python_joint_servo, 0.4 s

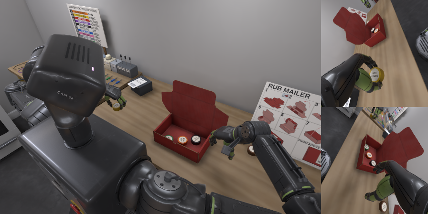R joints 65 70 -67 116 94 -57 -30, 423 -222 151, 10 -4 -99, 35 94 0, 75, tips 15 2 125, 24 92 125, 6 92 126, -10 40 66, -21 40 59. L joints 16 84 -24 105 110 -55 -63, 408 375 123, 15 6 -99, -38 92 0, 45, tips 15 -15 124, 24 -74 125, 6 -76 125, -10 -42 56, -22 -41 51. Torso joints 426. Base. Camera -103 -349 797, 60 49 -64, 59 -80 -6
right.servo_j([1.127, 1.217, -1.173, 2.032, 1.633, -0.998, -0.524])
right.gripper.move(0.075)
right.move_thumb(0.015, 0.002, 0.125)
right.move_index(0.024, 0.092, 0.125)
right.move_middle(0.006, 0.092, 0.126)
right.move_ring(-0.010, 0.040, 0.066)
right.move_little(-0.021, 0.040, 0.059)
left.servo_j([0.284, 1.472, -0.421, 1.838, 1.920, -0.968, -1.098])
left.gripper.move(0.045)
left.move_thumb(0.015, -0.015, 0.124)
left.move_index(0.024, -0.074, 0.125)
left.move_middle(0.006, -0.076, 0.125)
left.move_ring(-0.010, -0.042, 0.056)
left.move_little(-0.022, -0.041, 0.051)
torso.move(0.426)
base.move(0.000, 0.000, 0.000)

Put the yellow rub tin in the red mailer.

right.move_index(0.024, 0.093, 0.125)
right.move_ring(-0.010, 0.040, 0.065)
left.servo_j([0.546, 1.131, -0.518, 1.906, 1.585, -1.167, -0.865])
left.gripper.move(0.030)
left.move_thumb(0.015, -0.033, 0.121)
left.move_index(0.023, -0.065, 0.123)
left.move_middle(0.005, -0.066, 0.122)
left.move_ring(-0.011, -0.042, 0.056)
left.move_little(-0.022, -0.042, 0.050)
